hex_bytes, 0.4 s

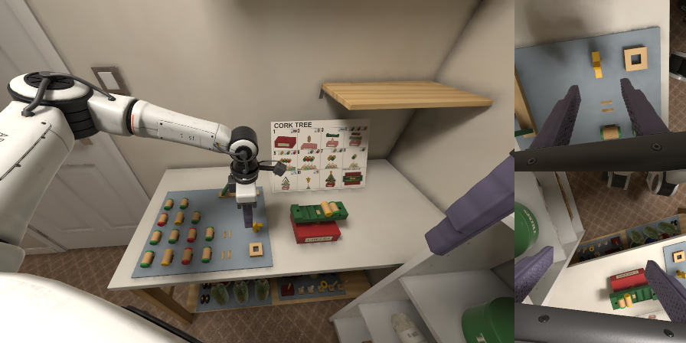R 271 185 71, 0 100 0, -94 0 35, 128. L -28 455 318, 0 100 1, 8 1 -100, 57. Base. Head 20 41. Camera 569, 0 66 76, 100 0 0

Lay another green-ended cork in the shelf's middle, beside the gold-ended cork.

80080080080080080000035C81093C8008008008DE800800800800800
